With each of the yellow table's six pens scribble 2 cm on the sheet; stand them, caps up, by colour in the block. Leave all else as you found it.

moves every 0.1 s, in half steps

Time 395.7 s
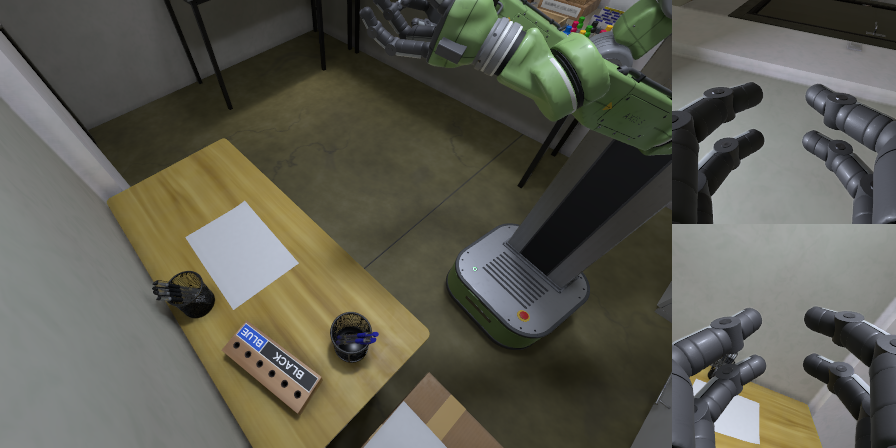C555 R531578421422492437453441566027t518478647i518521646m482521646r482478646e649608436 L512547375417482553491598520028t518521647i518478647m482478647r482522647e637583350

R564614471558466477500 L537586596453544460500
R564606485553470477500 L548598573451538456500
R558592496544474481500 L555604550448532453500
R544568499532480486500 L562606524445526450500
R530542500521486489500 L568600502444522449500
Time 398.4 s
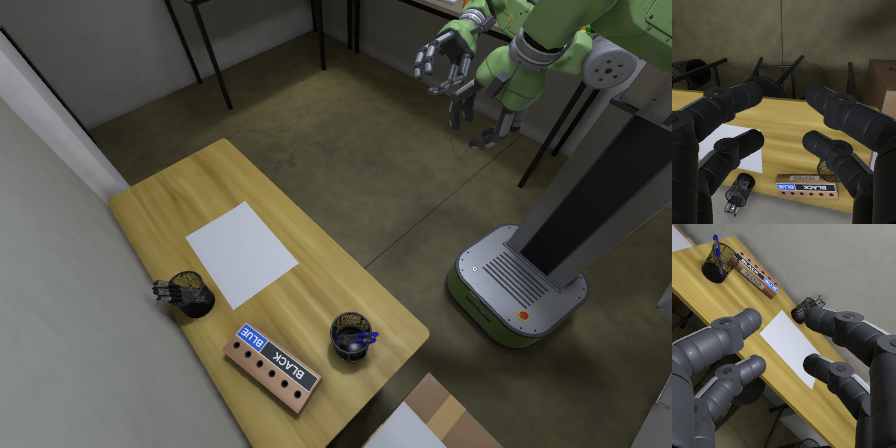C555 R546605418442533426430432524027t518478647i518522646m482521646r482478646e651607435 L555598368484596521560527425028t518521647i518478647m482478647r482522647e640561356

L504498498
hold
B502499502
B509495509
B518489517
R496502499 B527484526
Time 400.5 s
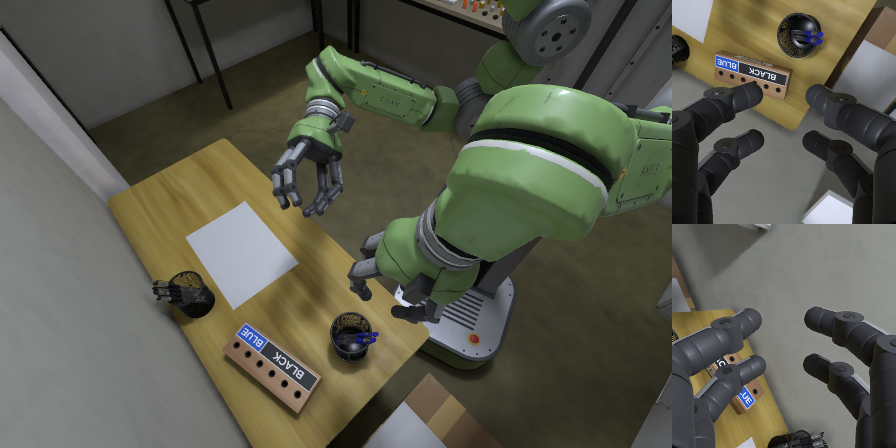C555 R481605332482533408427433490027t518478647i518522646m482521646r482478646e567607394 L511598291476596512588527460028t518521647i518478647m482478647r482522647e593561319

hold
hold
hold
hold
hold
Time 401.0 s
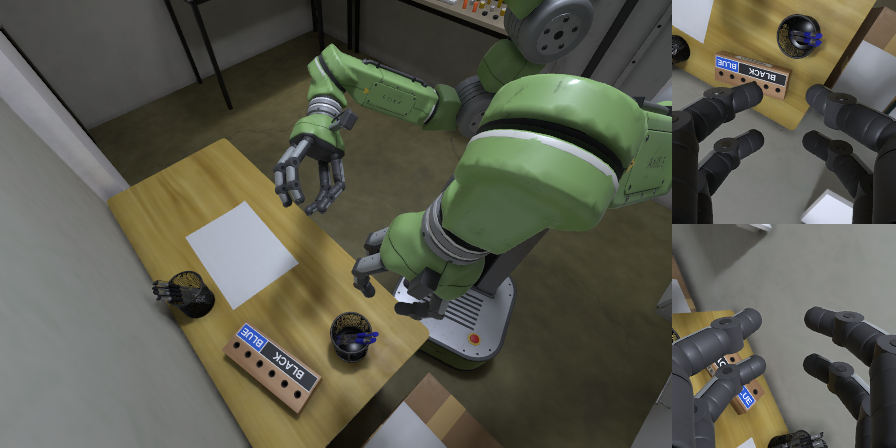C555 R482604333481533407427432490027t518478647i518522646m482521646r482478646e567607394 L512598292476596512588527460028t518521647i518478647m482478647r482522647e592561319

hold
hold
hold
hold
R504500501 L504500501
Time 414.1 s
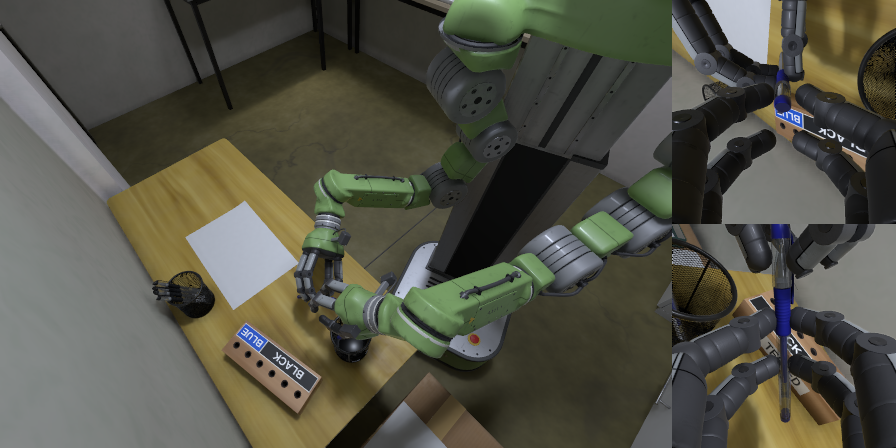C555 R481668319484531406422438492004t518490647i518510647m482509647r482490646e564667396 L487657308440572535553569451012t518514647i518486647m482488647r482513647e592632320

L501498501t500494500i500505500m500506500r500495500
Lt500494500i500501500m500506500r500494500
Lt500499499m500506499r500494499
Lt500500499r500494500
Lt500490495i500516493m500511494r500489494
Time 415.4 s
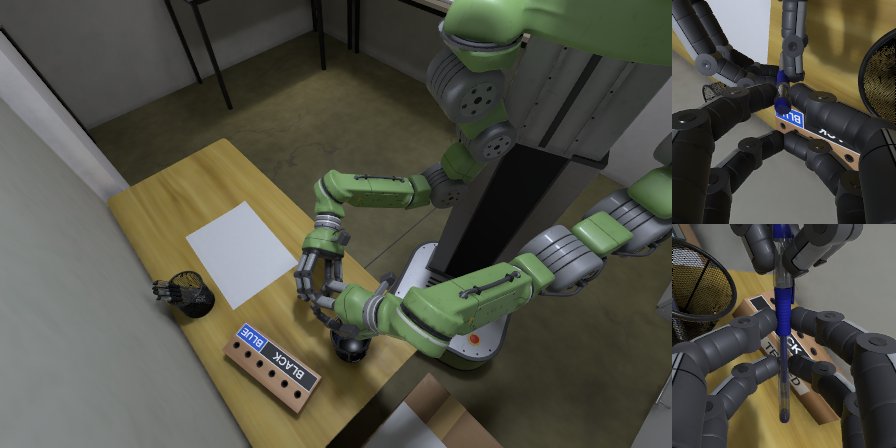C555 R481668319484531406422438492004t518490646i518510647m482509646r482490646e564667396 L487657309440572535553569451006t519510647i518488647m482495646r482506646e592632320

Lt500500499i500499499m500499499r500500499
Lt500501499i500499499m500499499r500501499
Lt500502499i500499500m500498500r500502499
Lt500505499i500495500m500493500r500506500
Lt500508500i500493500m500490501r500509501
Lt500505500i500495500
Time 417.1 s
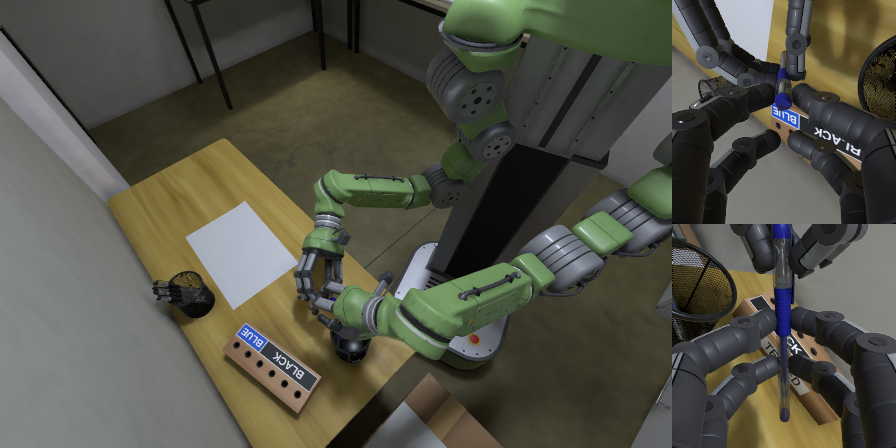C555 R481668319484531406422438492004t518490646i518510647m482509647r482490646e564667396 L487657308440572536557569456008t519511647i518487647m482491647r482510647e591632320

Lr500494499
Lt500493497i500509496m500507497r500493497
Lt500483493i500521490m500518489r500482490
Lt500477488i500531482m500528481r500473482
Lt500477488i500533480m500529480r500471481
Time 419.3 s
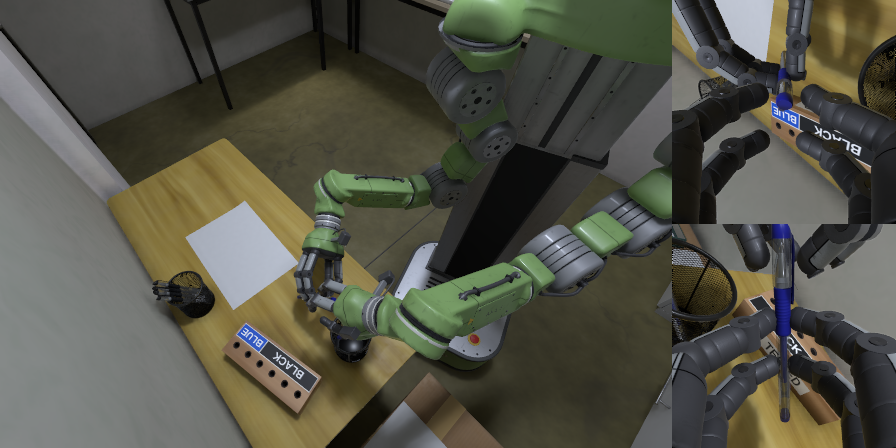C555 R481668319484531406422438492004t518490646i518510647m482509647r482490646e564667396 L487657308440572536557569456020t518518646i518482647m482482646r482517647e591632320

hold
L503498503493506505500
L503496503488514508500
L503496503486518509500
L503496503486518509500
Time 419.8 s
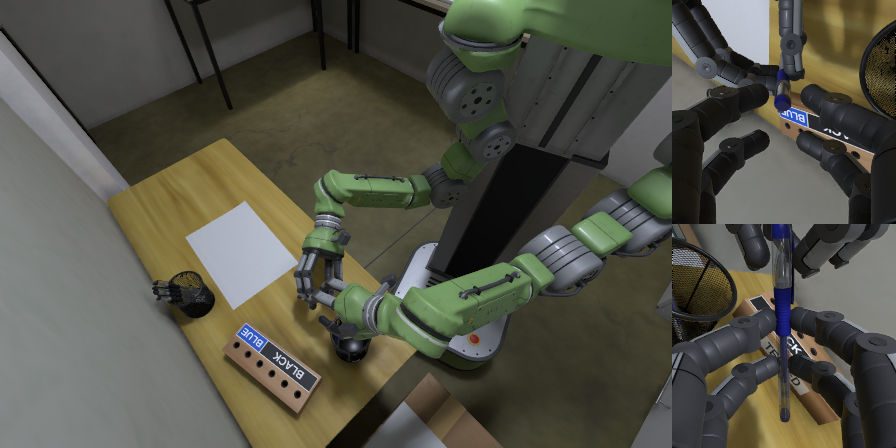C555 R481668319484531406422438492004t518490646i518510647m482509647r482490646e564667396 L487657309440572536548568445020t518518646i518482647m482482646r482517647e591632320

L500496503486516509500
L500494503488516508500t500498500i500503500m500502500r500497500
L500496503493510505500t500496500i500505500m500504500r500495500
L501500501t500496500m500504500
Lt500496500i500505500m500504500r500495500
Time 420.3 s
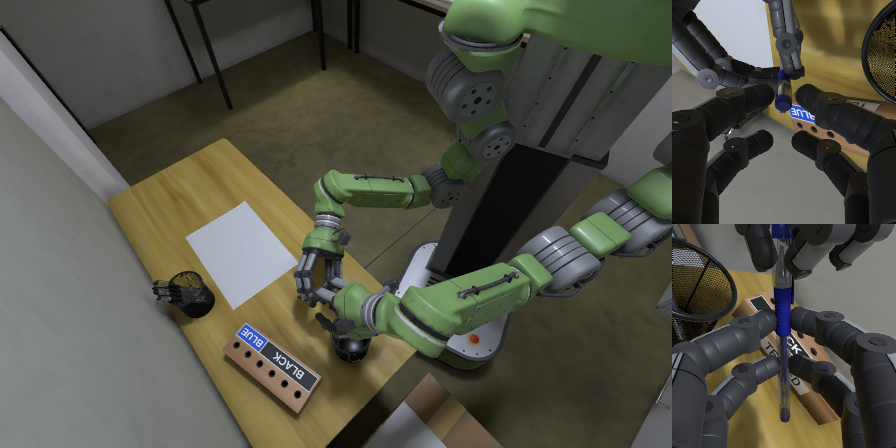C555 R481668319484531406422438492004t518490646i518510647m482509647r482490646e564667396 L487656309440572536540566436012t518514646i518486647m482485646r482513647e591633320

Lt500496500i500505500m500504500r500495500
Lt500496500i500505500m500504500r500495500
Lt500496500i500500499m500505500r500495500
Lt500501500i500499499m500505500r500495500
Lm500505500r500495500
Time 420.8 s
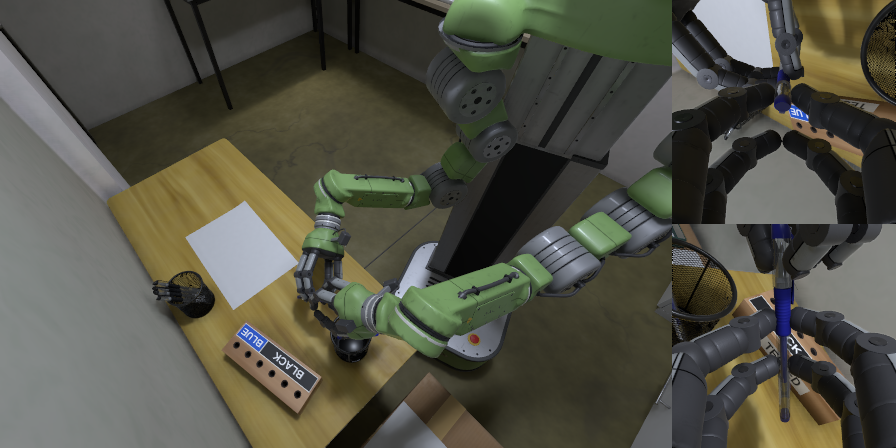C555 R481668319484531406422438492004t518490647i518510647m482509647r482490646e564667396 L487656309440572536540566436010t518512647i518486647m482491647r482507647e591633320

Lm500505500r500497500
Lt500494498i500507498m500506497r500494497
Lt500485494i500519491m500517490r500482489
Lt500479489i500529484m500527482r500472481
Lt500479488i500531482m500529481r500470480
Lt500480489r500471481
hold
R500502503
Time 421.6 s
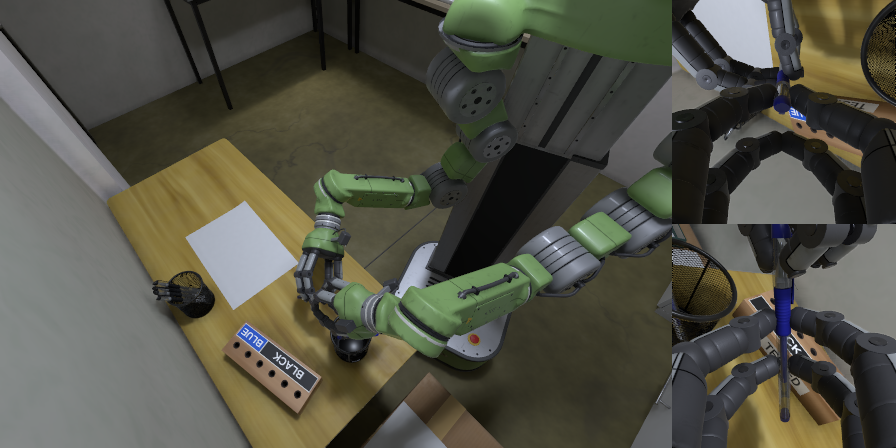C555 R481668319484531406422438492004t518490646i518510647m482509647r482490646e564667396 L487656309440572536540566436004t518509645i518489646m482494645r482504645e591633320

R496506504
R495508506
R495510506i500477488r500519491
R496508504
hold
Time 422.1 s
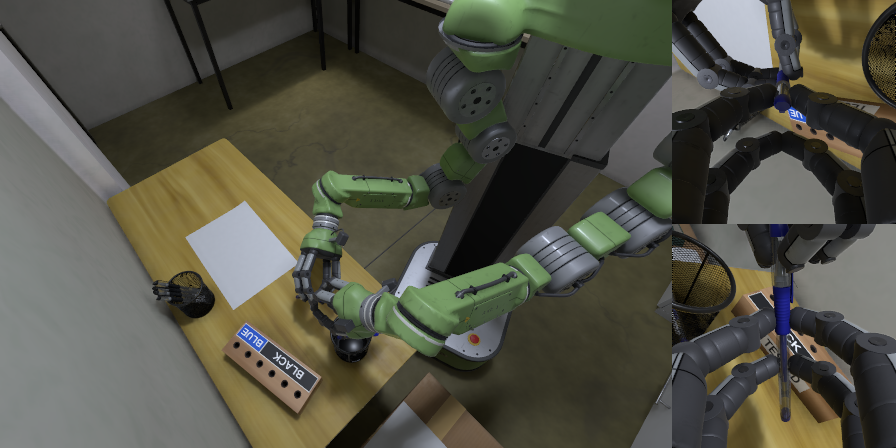C555 R480669319484531406422437492004t519489647i518510647m482509647r482490646e563667395 L486657309440571536540566436005t518509646i518489646m482494645r482504645e591633320

hold
R495508506
R490512508
R495506506
hold
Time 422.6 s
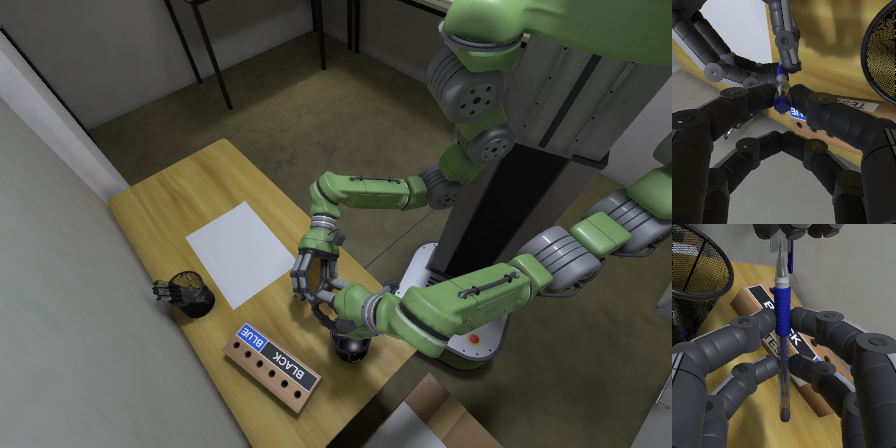C555 R478671320484531406422438492004t518490647i518510647m482509647r482490646e562668395 L487656309440571536540566436004t518509645i518489646m482494645r482504645e591633320

hold
L503498503
R503500500 Lt500481490i500528484m500527484r500473483
R497506503 Lt500483491i500526486m500524486r500475485
R492512506 Lt500484492i500524487m500523487r500477486
R488516508 Lt500485493i500523488m500522488r500478487
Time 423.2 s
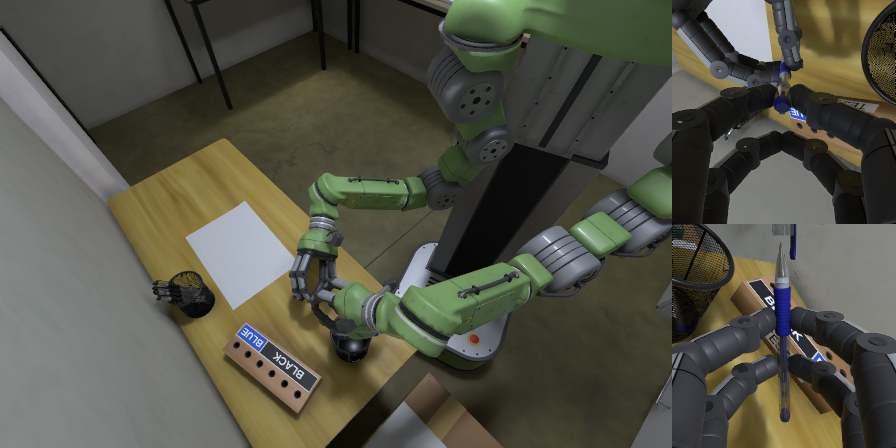C555 R477673321484531406422438492004t518490647i518510647m482509646r482490646e561668395 L487656309440572536540566436005t518509646i518489646m482494645r482504645e591633320

R482518511500500503500 Lt500486493i500522489m500521489r500479488
R480514517503500511500 Lm500520489
R474506523507502519500 Li500521490r500480489
R459506533512504535500 Lt500486494
R443508545518506549500 Lm500519490
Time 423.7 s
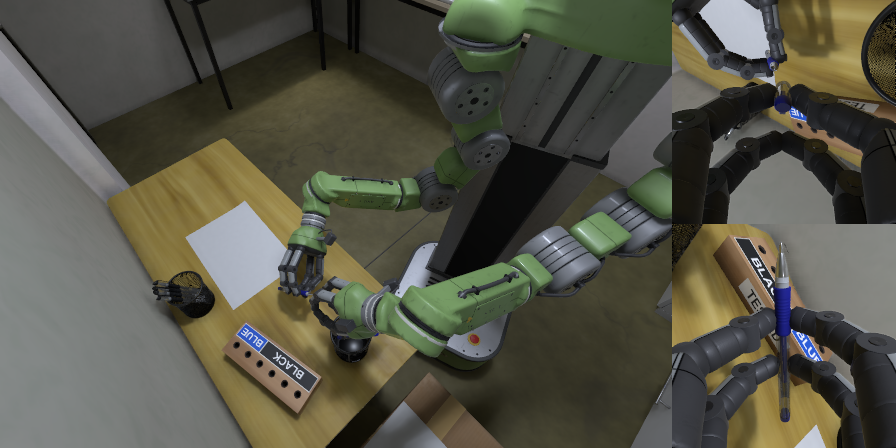C555 R467677328476533409436424489004t518490647i518510647m482509646r482490646e558669394 L487656309440571536540566436005t518509646i518489646m482494645r482504646e591633320

R436510550521506554500
R435510551523504555500
R433510553527504554500
R433510553530506554500
R435510551531506552500
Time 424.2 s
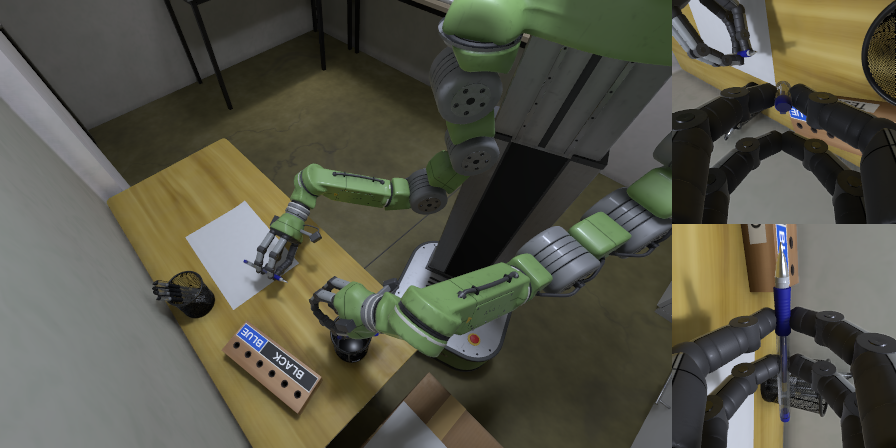C555 R450680340457536417476407472004t518490647i518510647m482509646r482490646e553671394 L487656309440572536540566436005t518509646i518489646m482494645r482504646e591633320

R435510551532504551500
R435510551536504549500
R435510551538504548500
R433510553539504546500
R435510551541506545500
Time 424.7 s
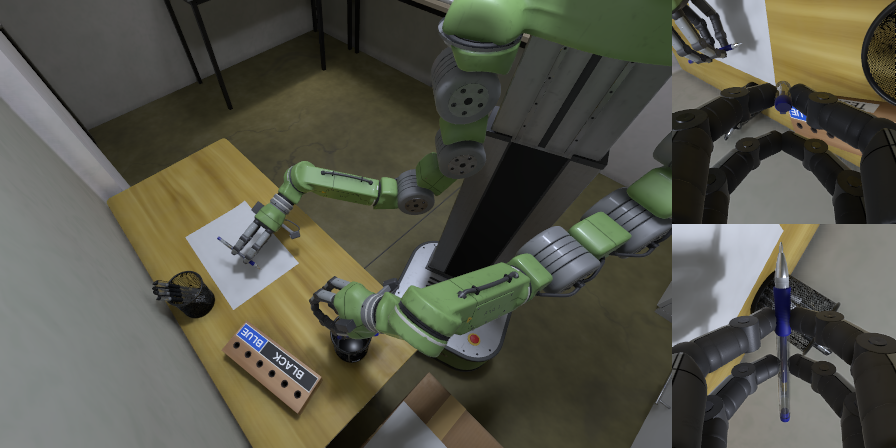C555 R428684356436537432519422440004t518490647i518510647m482509646r482490646e545672394 L487656309440572536540566436005t518509646i518489646m482494645r482504646e591633320

R437512549542506540500
R441514544539504535500
R458522532528504525500
R475526518516502515500
R488520508
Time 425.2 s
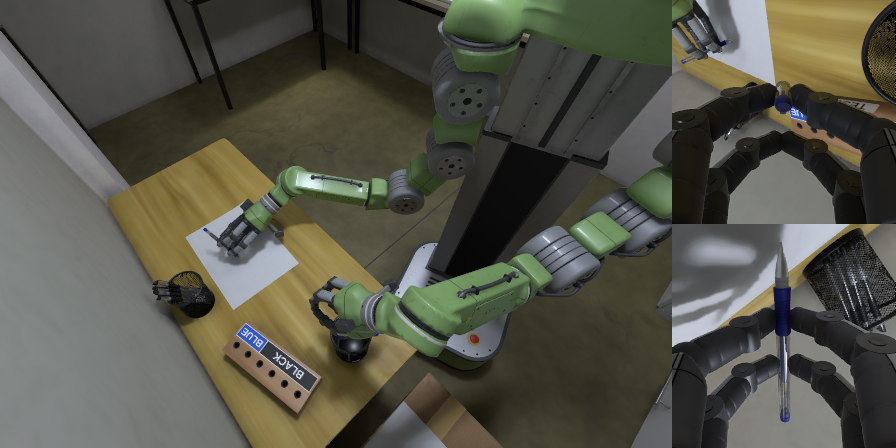C555 R416689365426536443534446423004t518490647i518510647m482509646r482490646e539672395 L487656309440572536540566436005t518509646i518489646m482494645r482504646e591633320

R492510500501502501500
R492504500
R492500506
R494500513 Li500520490r500481489
R495500514
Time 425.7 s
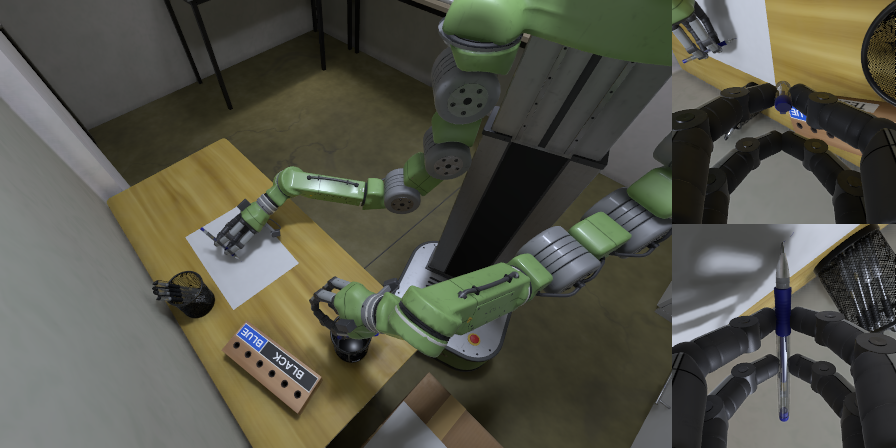C555 R413691367426536443534447422004t518490646i518510647m482509646r482489647e537672395 L487656309440571536540566436005t518509646i518489646m482494645r482504646e591633320

R492498509
R487498499
R484498499
R485498502
R489496509
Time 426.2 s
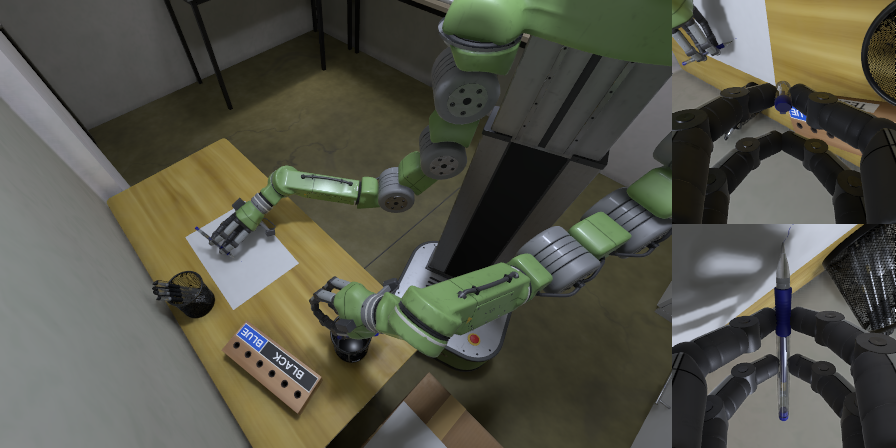C555 R409691367426536443533447422004t518490646i518510647m482509646r482489647e533671396 L487656309440571536540566436005t518509646i518489646m482494645r482504646e591633320

R493492510500500500500
R503482503496500496500
R515470492490500491500
R538470475479498481500
R562474459466498472500
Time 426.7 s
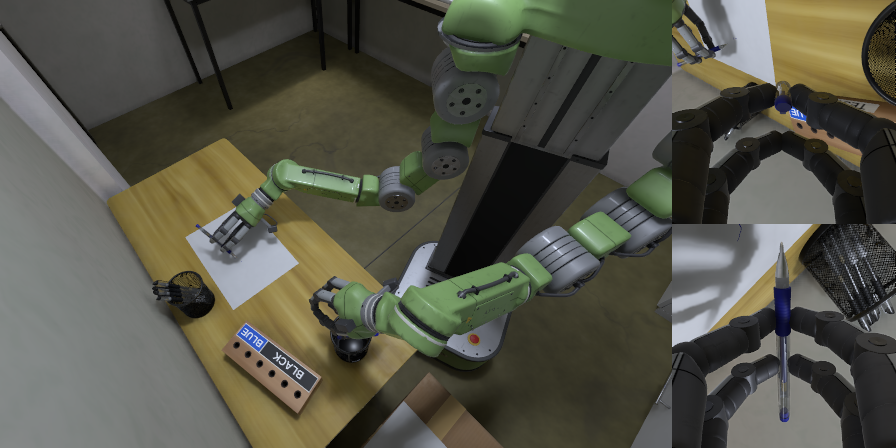C555 R414686365430537439527435429004t518490647i518510647m482509646r482490646e533670396 L487656309440572536540566436005t518509646i518489646m482494645r482504646e591633320

R575480449460498464500
R582482445460496458500
R583482443459496455500
R582484442461496454500
R582484442462496452500
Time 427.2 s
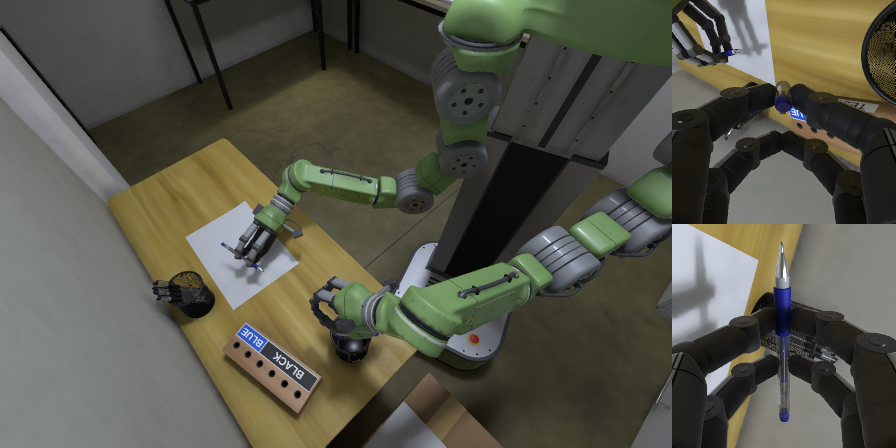C555 R436681349447537424495409459004t518490647i518510647m482509646r482490646e544671394 L487656309440572536540566436005t518509646i518489646m482494645r482504646e591633320

R583484443464494451500
R583484443466494448500
R583484441469494448500
R583484441470496446500
R583484443473494446500
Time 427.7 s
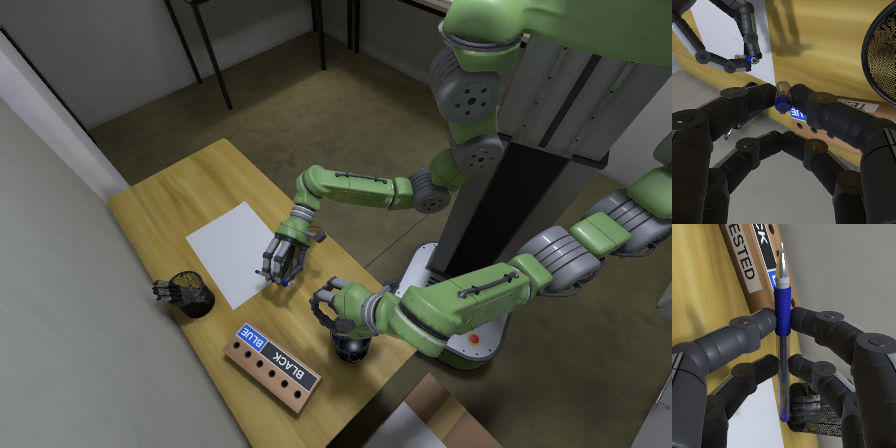C555 R459678333467535412451414484004t518490647i518510647m482509646r482490646e554670394 L487656309440572536540566436005t518509646i518489646m482494645r482504646e591633320

R582484445476494446500
R578486446480494447500
R560488457484494458500
R541492472490496472500
R523496486495498485500
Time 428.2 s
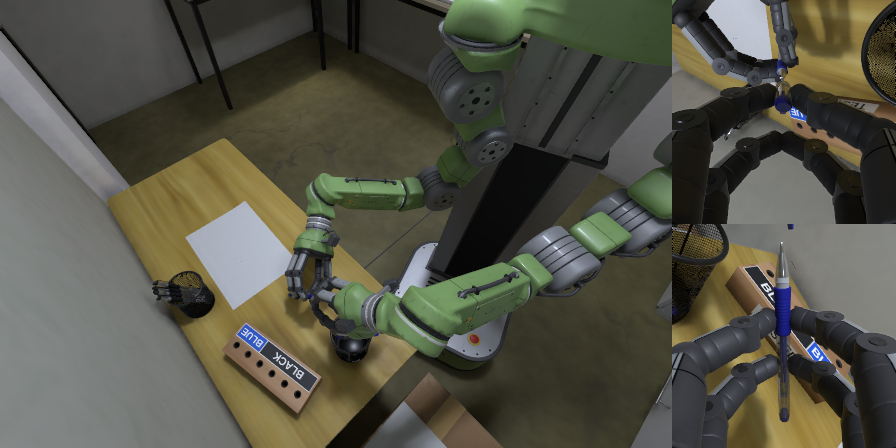C555 R475675322483532407423437492004t518490647i518510647m482509646r482490646e560668395 L487656309440572536540566436005t518509646i518489646m482494645r482504646e591633320

hold
hold
hold
L499502501497500500500t500489495i500514494m500514493r500485493
L496506504t500492496i500511496m500511495r500489495
L490512508499500499500t500494497i500508497m500508497r500492496
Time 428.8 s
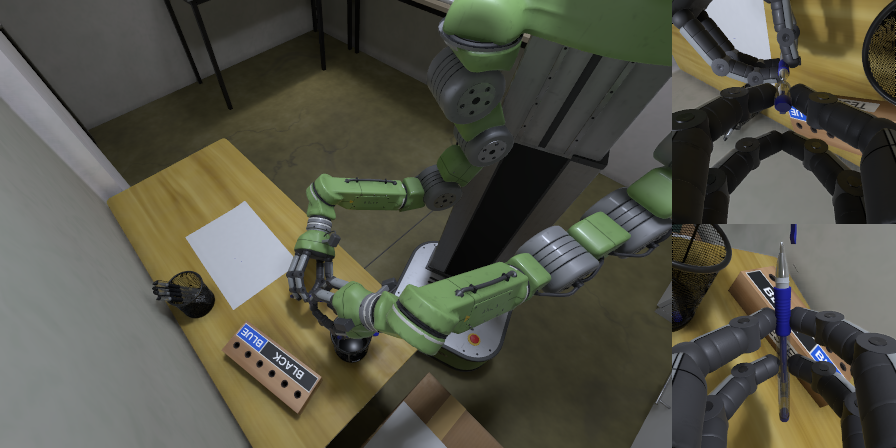C555 R475675322484532407422437492004t518490647i518510647m482509646r482490646e560668395 L486657309440572535540565435005t518510646i518488646m482494645r482504646e590633320

L488516508t500495498i500507498m500506498r500493497
L486518509t500496498i500505498m500505498r500494497
L488516511m500504498r500495498
L492512509t500497498i500504498r500496498
L495506506t500497499i500504499m500503499
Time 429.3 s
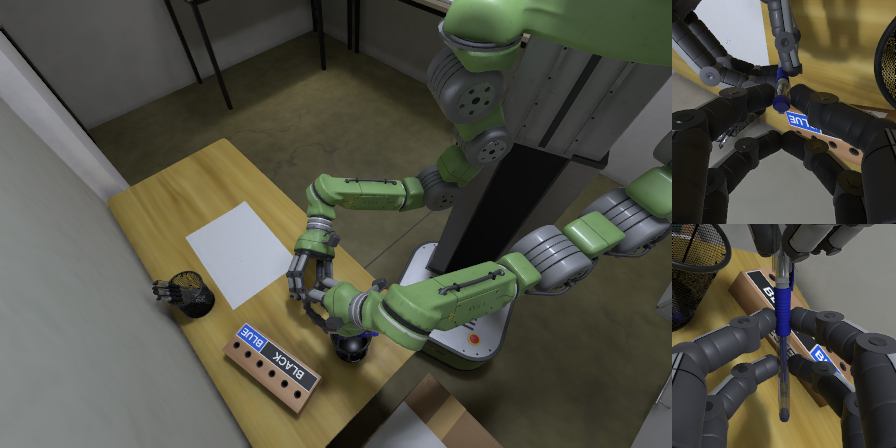C555 R475675322484532407422437492004t518490647i518510647m482509646r482490646e560668395 L482662312441573535541565435007t518510646i518487647m482493646r482505646e588633321

Lr500497499
Lt500498500i500503499
Lm500503499
hold
Lt500496498i500507497m500505497r500494497
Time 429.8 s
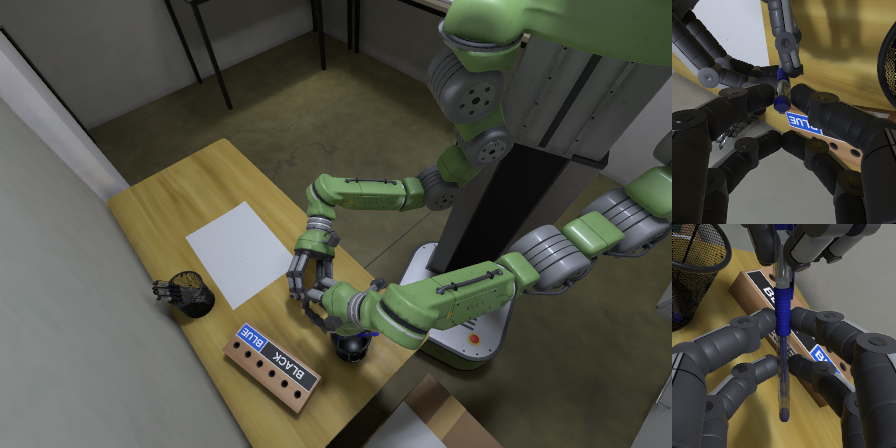C555 R475675322484532407422437492004t518490647i518510647m482509646r482490646e560668395 L482662312441572535540565435008t518510647i518487647m482492646r482505646e588633321

L501500501t500489495i500516493m500515493r500485492
L500502503t500482490i500526486m500525485r500475484
L496506504t500479488i500531483m500529482r500471481
L495508506
L495508506
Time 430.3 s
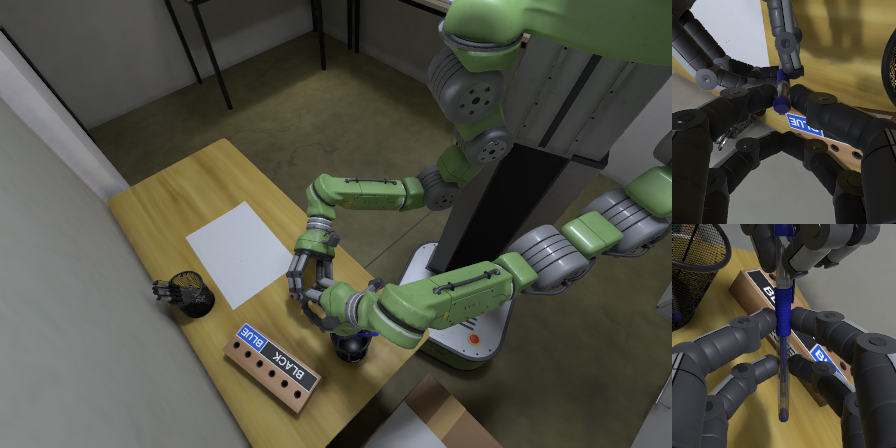C555 R475675322484532407422437492004t518490646i518510647m482509646r482489647e560668395 L480663312441572535540565435004t519509645i518489646m482494645r482504645e587633321

L493512507
L492514509
L492514509
R506492497499498501500
L498512509
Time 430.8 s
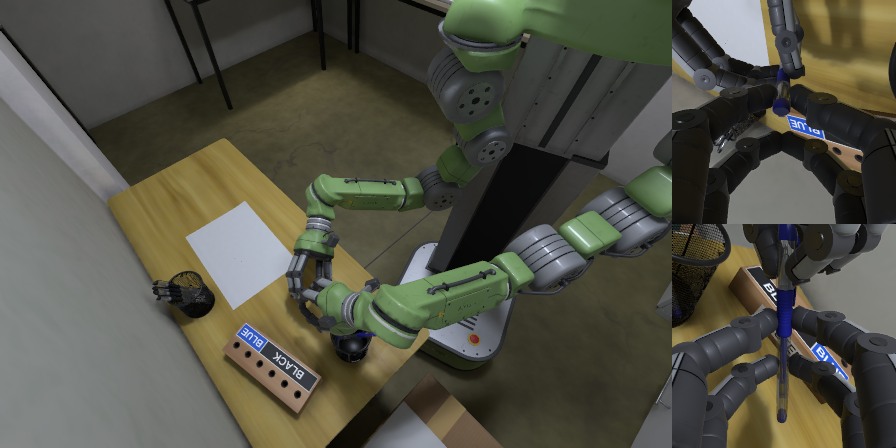C555 R474676322483532407422438492004t518490646i518511647m482509646r482489647e560668395 L479665313441572535540565435004t519509645i518489645m482494645r482504645e586633321

hold
hold
L504502504t500485493i500523489m500522488r500478487
L511496499t500495498i500508497m500508497r500492497
L508496500t500501500i500500501m500499500r500501500
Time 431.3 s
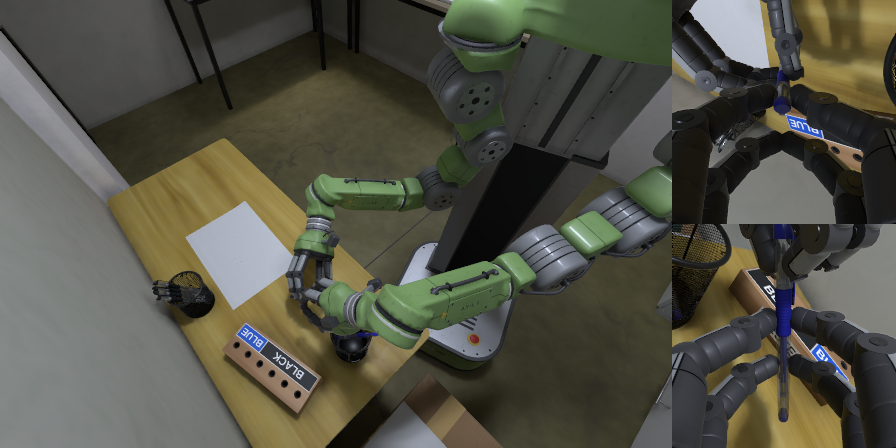C555 R475675322484532407422438492004t518490646i518510647m482509646r482489647e560668395 L480664313441572535540565435006t519509646i518488646m482493646r482505646e587633321

L506496500i500499500m500499500r500501500
L507494498t500501500i500499500m500499500r500501500
L511490497t500502499i500498499m500498499r500502499
Ri500476487m500480490 L518480492t500506500i500495500m500493500r500507500
L522472488t500511501i500489500m500488501r500514501
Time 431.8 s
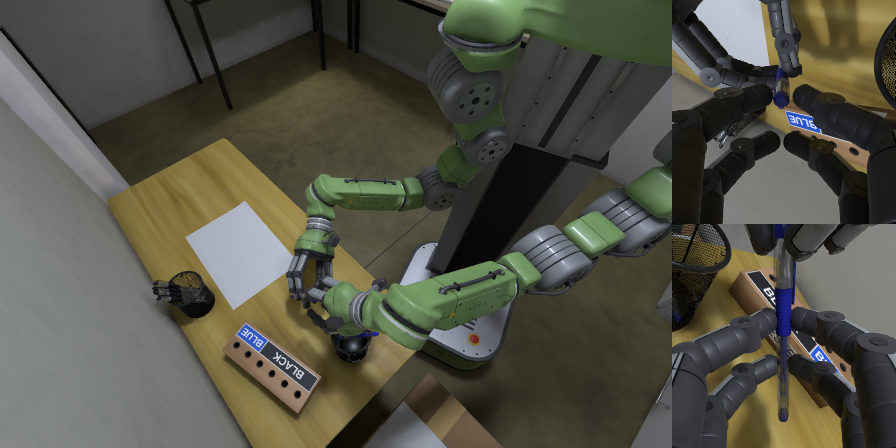C555 R475675322484532406422437492004t519490646i518510647m482509646r482489647e560668395 L483661311441572535541565435015t519514645i518484646m482488645r482509646e588633321

L521476489t500508501i500491500m500489501r500513501
L515484495t500505501i500496501m500492501r500510501
L508490497
hold
Li500501500
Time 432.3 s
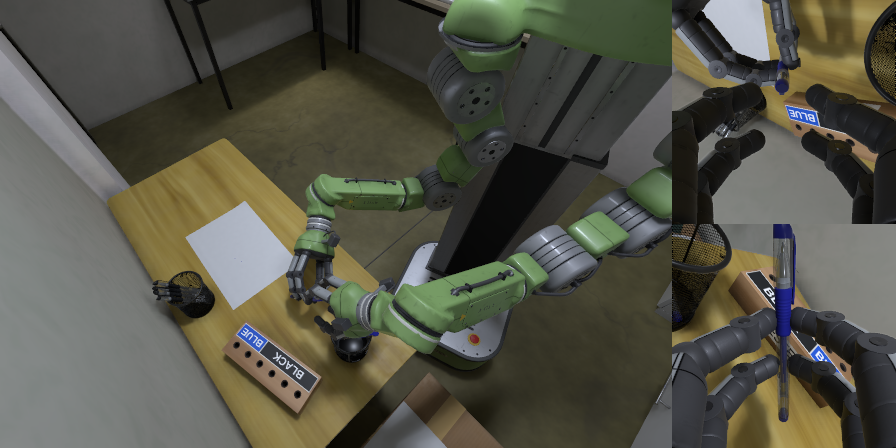C555 R475675322484532406422437492004t519490646i518510647m482509646r482489647e560668395 L485658310441572535540565435028t519521647i518478647m482479647r482521647e590633320

hold
L504498501
R496496496496500496500 L510496498500498497500
R484492488492502490500 L518492492501494493500
R468488476489504482500 L532490483501488487500
R454486467485504475500 L546488476500484479500
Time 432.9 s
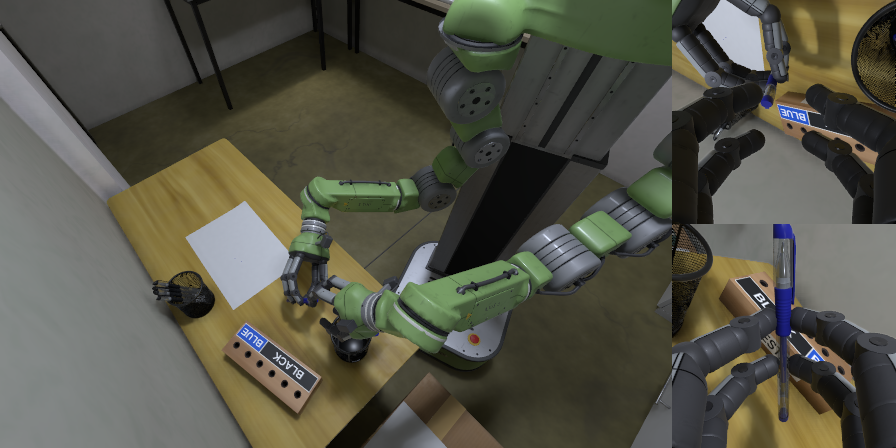C555 R471674319485528405418443496004t519490646i518510647m482509646r482489647e555668394 L489657308443575533547562438028t519521647i518478647m482479647r482521647e591632320

R441484458477504469500 L558490472500476470500
R432482452474504463500 L565492467498470466500
R428480451474504460500 L570494464495466463500
R429478450475502462500 L570494464495464463500
R435482452477500463500 L564494468495468466500
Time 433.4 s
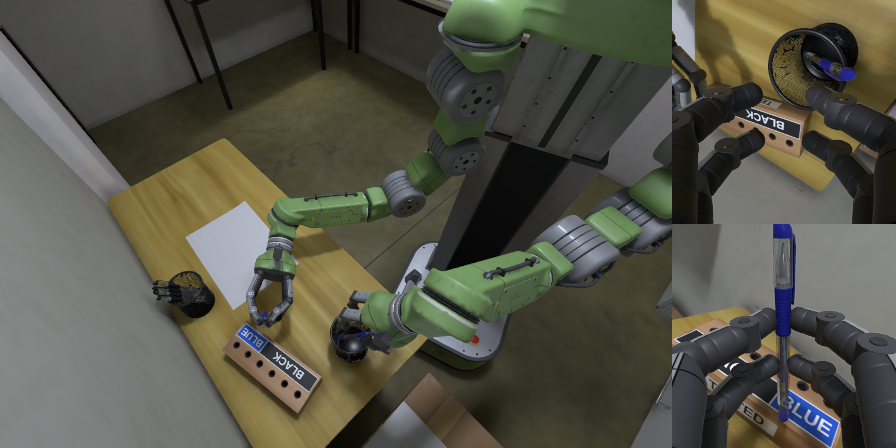C555 R453669306490510401403475507004t519490646i518510647m482509646r482489647e534666388 L506656298461590517578543455028t519521647i518478647m482479647r482522647e595625321

R441488455480500466500 L554496473496472472500
R454498464484500472500 L540496480496480480500
R470504473489500482500 L526498489497488489500
R485506484494502492500 L514498496498494493500
R497504492
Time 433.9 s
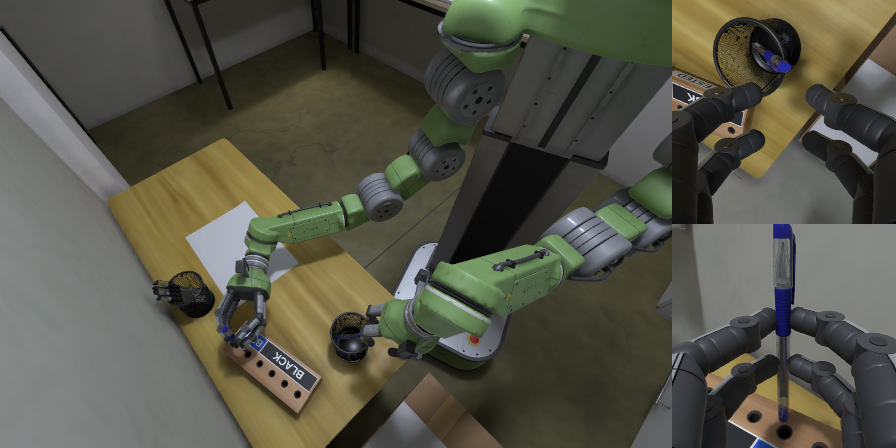C555 R441668296492499400400498508004t519490646i518510647m482509646r482489647e520662382 L515655293474596509591528468028t519521647i518478647m482479647r482522647e597621321

R501502499500500500500
hold
hold
hold
R503502500 L501508501
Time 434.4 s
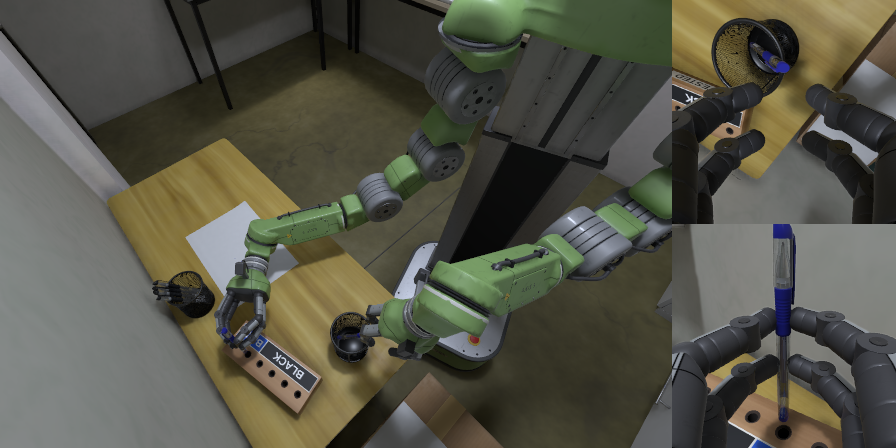C555 R441669296492499400400498508004t519490646i518510647m482509646r482489647e520662382 L515655293474596509591528468028t519521647i518478647m482479647r482522647e596621321

R503506500 L497518503
R503510500 L495534506
R501512501501502501500 L490546508499498501500
R501512501 L486552509
R504512501 L486552509t500497500i500503500m500503500r500497500
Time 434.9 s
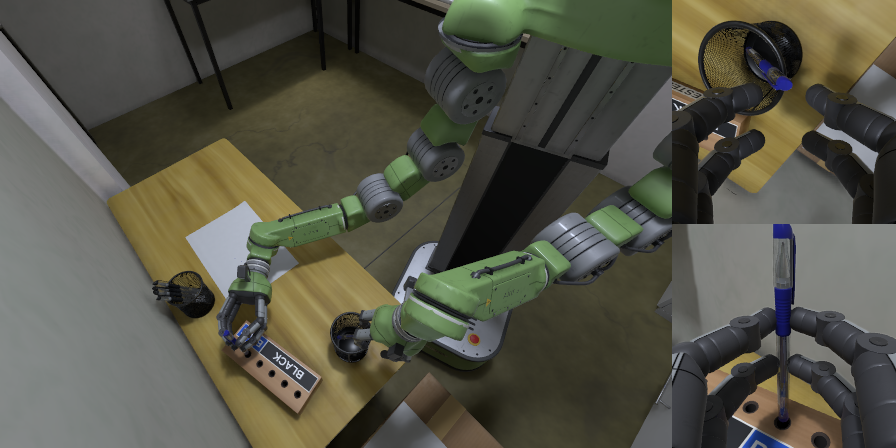C555 R441672296491500400400498509004t519490646i518510647m482509646r482489647e520662382 L512667295474596509591528469028t519521647i518478647m482479647r482522647e596626322

R504512501 L488540508t500495500i500506500m500505500r500495500
R503510500 L489528506t500495500m500505500r500495500
R501506501 L492516506t500495500i500506500m500505500r500494500
R501504501 L494508503t500495500i500506500m500505500r500494500
L499502501t500495500i500506500m500505500r500494500
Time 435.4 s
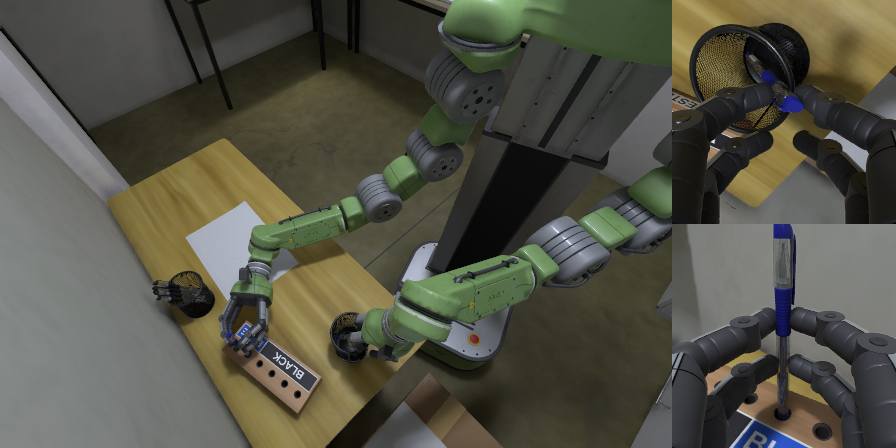C555 R441675296491500400400498509004t519490646i518510646m482509646r482489647e520663382 L509673296474596509591528469012t519514647i518486647m482486647r482514647e594630323

Lt500495500i500506500m500505500r500494500
Lt499500500i500501500m500505500r500494500
Lt500501500m500505500r500494500
Lm500506500r500494500
Lt500498499i500503499m500503499r500498499
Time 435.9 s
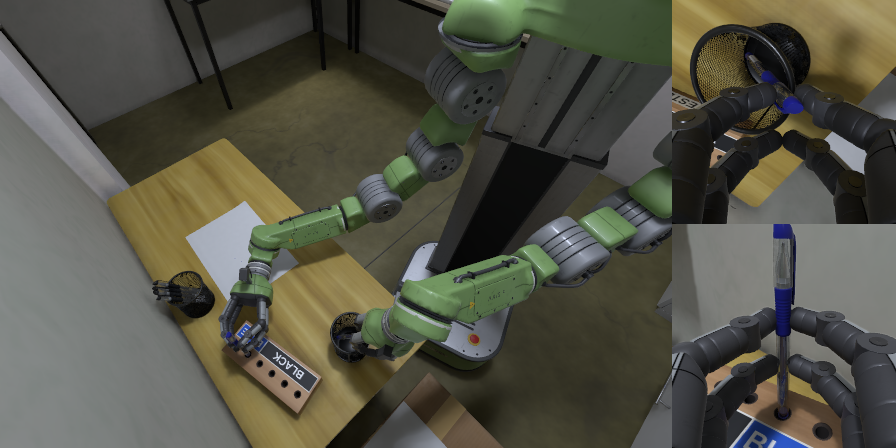C555 R441675296491500400400498509004t519490646i518510646m482509646r482489647e519663382 L509673296474596509591528469011t518514647i518487647m482492647r482506647e594630323

Ri501477488m501481491r501521491 Lt500494498i500508497m500505497r500495497
hold
Lm500504498
hold
R503498500
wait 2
R501502501 L501496501
